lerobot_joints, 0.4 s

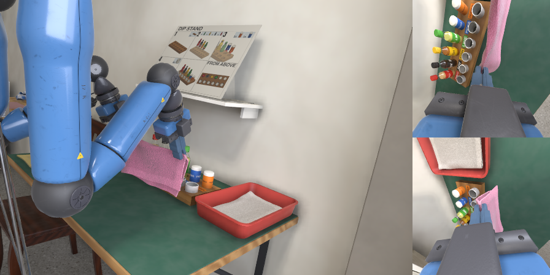R joints -13 -2 140 0 -108 94, 445 -134 179, 48 10 -87, -86 -12 -49, 5. L joints -23 -5 142 -1 -106 -63, 417 73 179, 48 -20 -85, -88 -12 -47, 5. Torso joints 682. Base. Camera -108 -700 384, 74 64 -19, 67 -73 15
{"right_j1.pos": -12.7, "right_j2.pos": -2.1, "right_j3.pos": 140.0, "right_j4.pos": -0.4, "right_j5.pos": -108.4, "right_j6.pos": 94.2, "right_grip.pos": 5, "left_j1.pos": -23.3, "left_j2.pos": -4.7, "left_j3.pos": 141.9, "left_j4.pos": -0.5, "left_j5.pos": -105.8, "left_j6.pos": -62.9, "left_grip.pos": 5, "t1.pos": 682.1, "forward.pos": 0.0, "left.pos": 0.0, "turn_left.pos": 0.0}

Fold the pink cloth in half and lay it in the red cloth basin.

{"right_j1.pos": 2.9, "right_j2.pos": 2.2, "right_j3.pos": 136.5, "right_j4.pos": 9.2, "right_j5.pos": -108.4, "right_j6.pos": 75.8, "right_grip.pos": 0, "left_j1.pos": -32.6, "left_j2.pos": 0.4, "left_j3.pos": 137.5, "left_j4.pos": 0.0, "left_j5.pos": -104.3, "left_j6.pos": -45.7, "left_grip.pos": 0, "t1.pos": 682.1, "forward.pos": 0.1, "left.pos": 0.0, "turn_left.pos": 0.0}
